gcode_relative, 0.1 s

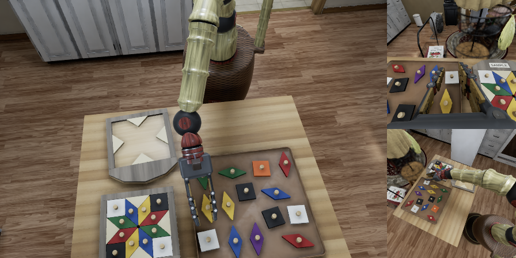R 886 9 132, 78 27 -57, 32 -95 -1, 39. Base. Camera 1160 16 1025, -54 -7 -84, -11 99 -1

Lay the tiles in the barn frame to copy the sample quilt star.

G91 G1 X1.8 Y1.4 Z-4.5 A-0.6 B0.5 C-0.5 S39.5
